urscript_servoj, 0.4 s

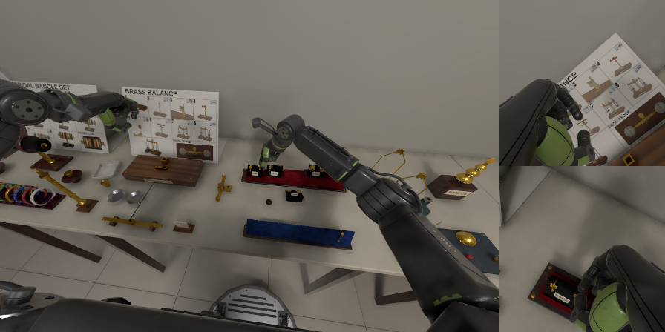R joints 66 13 -63 72 60 -78 56, 560 17 64, -36 32 -88, 93 6 -36, 0, tips 17 35 106, 19 53 108, 7 44 71, -10 41 63, -21 40 57. L joints 19 80 2 109 78 -55 11, 502 412 270, 37 -7 -93, -91 17 -37, 6, tips 18 -32 106, 18 -63 108, 6 -43 74, -10 -40 66, -22 -40 59. Torso joints 444. Base. Camera 102 11 553, 68 7 -73, 11 -99 0
servoj([1.1521, 0.2353, -1.0965, 1.2499, 1.0388, -1.3542, 0.9774]) # right
rq_move(255) # right
set_thumb([0.017, 0.035, 0.106]) # right
set_index([0.019, 0.053, 0.108]) # right
set_middle([0.007, 0.044, 0.071]) # right
set_ring([-0.010, 0.041, 0.063]) # right
set_little([-0.021, 0.040, 0.057]) # right
servoj([0.3393, 1.3999, 0.0323, 1.9098, 1.3553, -0.9617, 0.1968]) # left
rq_move(239) # left
set_thumb([0.018, -0.032, 0.106]) # left
set_index([0.018, -0.063, 0.108]) # left
set_middle([0.006, -0.043, 0.074]) # left
set_ring([-0.010, -0.040, 0.066]) # left
set_little([-0.022, -0.040, 0.059]) # left
set_torso([0.444])
set_base([0.000, 0.000, 0.0000])

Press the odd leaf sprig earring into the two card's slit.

servoj([1.1515, 0.2344, -1.0963, 1.2455, 1.0387, -1.3516, 0.9740]) # right
set_thumb([0.018, 0.035, 0.105]) # right
set_index([0.020, 0.051, 0.107]) # right
set_little([-0.021, 0.040, 0.058]) # right
set_thumb([0.017, -0.032, 0.106]) # left
set_index([0.018, -0.062, 0.108]) # left
set_middle([0.006, -0.043, 0.073]) # left
set_ring([-0.010, -0.040, 0.065]) # left
set_little([-0.021, -0.039, 0.058]) # left
